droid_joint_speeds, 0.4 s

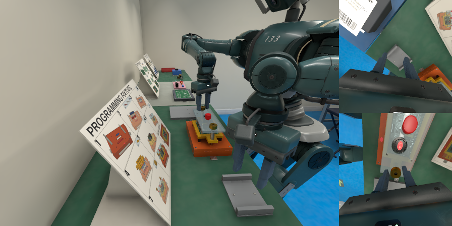R joints 98 25 -103 125 -89 78 162, 311 -50 121, 0 0 -100, 89 45 0, 36. L joints 105 92 -105 128 -91 90 -114, 314 382 143, 0 0 -100, 51 -86 0, 45. Torso joints 378. Base. Camera 487 633 400, -3 -91 -41, -100 4 -2

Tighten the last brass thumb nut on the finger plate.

[0.03, 0.02, -0.01, 0.01, 0.02, -0.02, -1.70, 0.62, 0.01, 0.00, 0.01, 0.00, 0.01, 0.02, 0.00, 0.59, -0.006, 0.000, 0.000, 0.000]
